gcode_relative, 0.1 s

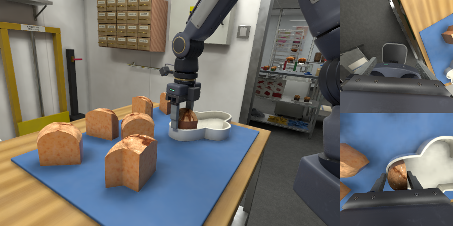R 251 -529 58, -1 1 -100, -89 -45 0, 59. L 349 -9 317, 0 0 -100, 0 -100 0, 110. Base. Camera 534 0 281, -40 -86 -31, -92 39 7

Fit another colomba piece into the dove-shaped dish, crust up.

T1 G91 G1 X0.6 Y0.3 Z10.8
